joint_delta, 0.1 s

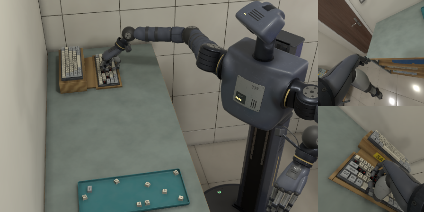R joints 108 133 -104 76 92 -52 -23, 131 -795 34, 0 0 -100, 80 -60 0, 8, tips 17 31 106, 18 63 108, 6 45 64, -10 42 58, -22 41 52. L joints 78 83 -57 125 77 -80 41, 460 350 223, 0 0 -100, -100 0 0, 96, tips 15 12 123, 21 -106 124, 4 -106 125, -13 -107 122, -28 -104 102. Torso joints 680. Base. Camera 1396 694 1284, -59 -54 -61, -68 74 1

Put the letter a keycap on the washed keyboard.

R471517517582484498551499t500500500i500501500m500499507r500500503l500499504 L500500500499500501499500 B500500500
